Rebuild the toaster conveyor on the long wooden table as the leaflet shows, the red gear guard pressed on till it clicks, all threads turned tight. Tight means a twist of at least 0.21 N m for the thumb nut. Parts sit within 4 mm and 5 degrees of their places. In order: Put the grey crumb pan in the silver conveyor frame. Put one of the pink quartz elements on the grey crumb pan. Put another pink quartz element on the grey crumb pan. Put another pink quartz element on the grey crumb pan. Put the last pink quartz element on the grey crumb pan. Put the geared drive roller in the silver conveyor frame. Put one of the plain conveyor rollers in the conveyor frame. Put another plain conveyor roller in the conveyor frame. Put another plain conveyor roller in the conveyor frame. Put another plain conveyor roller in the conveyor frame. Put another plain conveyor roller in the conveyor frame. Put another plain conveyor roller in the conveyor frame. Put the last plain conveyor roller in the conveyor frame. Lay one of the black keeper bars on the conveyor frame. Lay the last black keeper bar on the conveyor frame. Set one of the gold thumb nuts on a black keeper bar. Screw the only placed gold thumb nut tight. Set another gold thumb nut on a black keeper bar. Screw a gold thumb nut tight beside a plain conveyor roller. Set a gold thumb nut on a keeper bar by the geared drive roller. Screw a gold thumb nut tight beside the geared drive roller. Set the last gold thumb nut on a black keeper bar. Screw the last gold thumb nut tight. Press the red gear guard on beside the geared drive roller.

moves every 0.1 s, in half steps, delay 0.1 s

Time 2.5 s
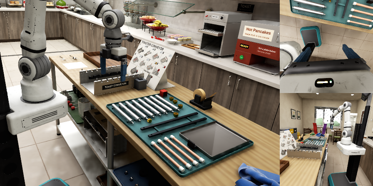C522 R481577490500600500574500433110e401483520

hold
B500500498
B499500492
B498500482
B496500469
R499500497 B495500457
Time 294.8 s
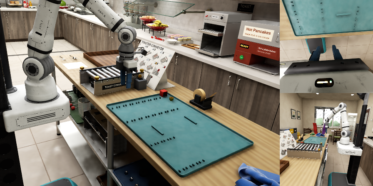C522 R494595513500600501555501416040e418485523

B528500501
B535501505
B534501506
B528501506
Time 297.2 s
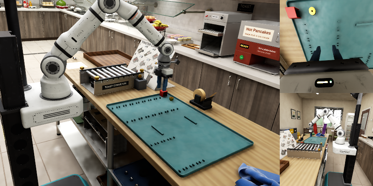C522 R545621572500600500554500416040e473511554

R562542582
R559540579
R553538572
R543530556
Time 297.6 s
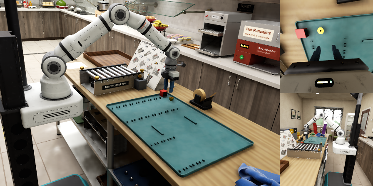C522 R556630589500600500554500416040e482525563

R529520537
R515508520
hold
hold
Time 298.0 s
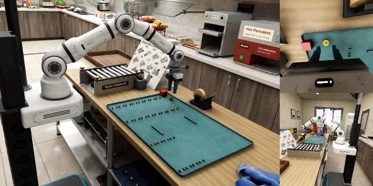C522 R562633596500600500554500416040e485531566

hold
hold
hold
R500518500
R502536501
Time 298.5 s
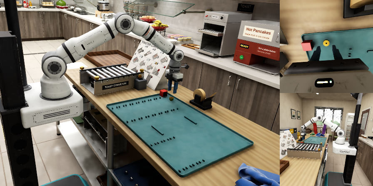C522 R562634596500600501554500416040e485531566

R502548501
R502546501
R500540500
R500536500
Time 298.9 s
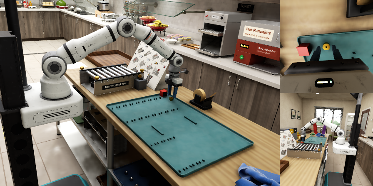C522 R562643596500600500554500416040e488536567

R500520500
R498508499
hold
hold
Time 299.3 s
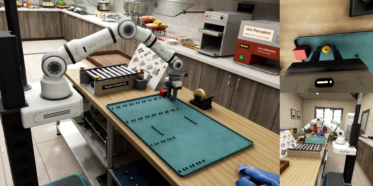C522 R562646596500600501554500416040e488538567

R500500500500500500460
hold
hold
hold
hold
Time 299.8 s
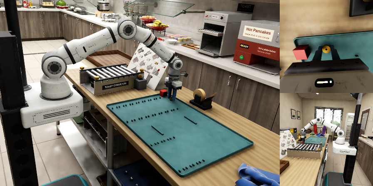C522 R562646596500600500554500416028e488538567

hold
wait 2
R501474498
R499448502500498500500
R489422515500484500500
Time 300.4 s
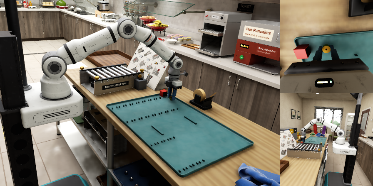C522 R562643596500600501554500416027e488537567

R472414533500466500500
R456418555500444500500
R445430569499428502500
R439442578499418502500
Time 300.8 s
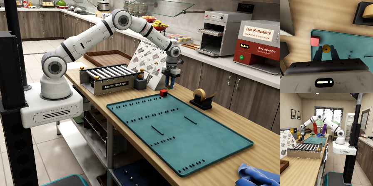C522 R554626605500600501579500439027e479525570

R438446580500416500500
R435448581500416500500
R435450581500416500500
R436456583500414500500
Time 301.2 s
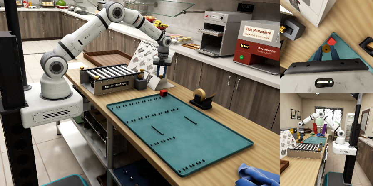C522 R541615621500600500600500494027e470518577

R434464584500414500500
R430470587500414500500
R429478589500416500500
R431486590500416500500
